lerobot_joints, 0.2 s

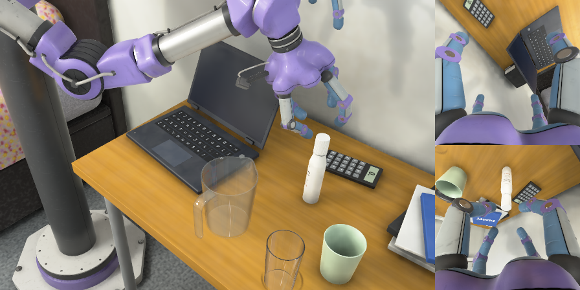R joints 45 -1 74 41 -113 -17, 811 -231 243, 45 8 -89, 50 81 32, 74, tips 0 -47 179, 47 0 179, 0 47 179, -47 0 179. L joints 76 -22 38 59 -153 148, 738 -6 375, 0 0 -100, -43 -90 0, 195, tips 0 110 179, 110 0 179, 0 -110 179, -110 0 179. Camera 712 -975 742, -12 77 -63, 99 16 1
{"right_j1.pos": 45.0, "right_j2.pos": -0.7, "right_j3.pos": 74.0, "right_j4.pos": 40.6, "right_j5.pos": -112.5, "right_j6.pos": -16.8, "right_grip.pos": 38, "right_thumb_x.pos": 0.0, "right_thumb_y.pos": -46.5, "right_thumb_z.pos": 178.9, "right_index_x.pos": 46.6, "right_index_y.pos": 0.0, "right_index_z.pos": 178.5, "right_middle_x.pos": 0.0, "right_middle_y.pos": 46.7, "right_middle_z.pos": 178.6, "right_ring_x.pos": -46.6, "right_ring_y.pos": 0.0, "right_ring_z.pos": 178.6, "left_j1.pos": 75.9, "left_j2.pos": -22.0, "left_j3.pos": 38.0, "left_j4.pos": 58.6, "left_j5.pos": -153.1, "left_j6.pos": 147.9, "left_grip.pos": 100, "left_thumb_x.pos": 0.0, "left_thumb_y.pos": 109.8, "left_thumb_z.pos": 178.8, "left_index_x.pos": 109.9, "left_index_y.pos": 0.0, "left_index_z.pos": 178.8, "left_middle_x.pos": 0.0, "left_middle_y.pos": -109.9, "left_middle_z.pos": 178.8, "left_ring_x.pos": -109.9, "left_ring_y.pos": 0.0, "left_ring_z.pos": 178.8}

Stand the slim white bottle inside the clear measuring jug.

{"right_j1.pos": 44.9, "right_j2.pos": -0.7, "right_j3.pos": 73.3, "right_j4.pos": 40.0, "right_j5.pos": -111.3, "right_j6.pos": -17.5, "right_grip.pos": 35, "right_thumb_x.pos": 0.0, "right_thumb_y.pos": -41.5, "right_thumb_z.pos": 178.9, "right_index_x.pos": 42.6, "right_index_y.pos": 0.0, "right_index_z.pos": 178.5, "right_middle_x.pos": 0.0, "right_middle_y.pos": 42.7, "right_middle_z.pos": 178.6, "right_ring_x.pos": -42.6, "right_ring_y.pos": 0.0, "right_ring_z.pos": 178.6, "left_j1.pos": 75.9, "left_j2.pos": -21.9, "left_j3.pos": 38.0, "left_j4.pos": 58.5, "left_j5.pos": -153.0, "left_j6.pos": 147.9, "left_grip.pos": 100, "left_thumb_x.pos": 0.0, "left_thumb_y.pos": 109.8, "left_thumb_z.pos": 178.8, "left_index_x.pos": 109.9, "left_index_y.pos": 0.0, "left_index_z.pos": 178.8, "left_middle_x.pos": 0.0, "left_middle_y.pos": -109.9, "left_middle_z.pos": 178.8, "left_ring_x.pos": -109.9, "left_ring_y.pos": 0.0, "left_ring_z.pos": 178.8}
